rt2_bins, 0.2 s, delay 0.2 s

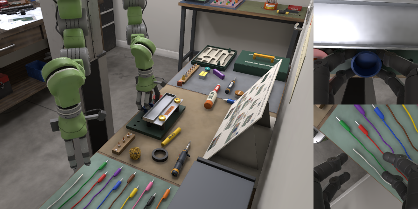R 320 -480 993, 0 0 -100, 75 -66 0, 56, tips 18 -36 147, 18 36 147, -18 36 147, -18 -36 146. L 299 -50 897, 10 -2 -99, 3 -100 2, 29, tips 19 23 146, 18 -22 146, -18 -23 146, -18 24 146. Base. Camera 792 -871 1551, -40 73 -56, 87 49 1

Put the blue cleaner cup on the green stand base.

0 128 128 128 128 128 128 143 128 128 128 128 128 128 128 128 128 128 128 128 129 128 126 129 136 128 228 128 128 128 128 128 128 128 128 128 128 128 128 128 128 128
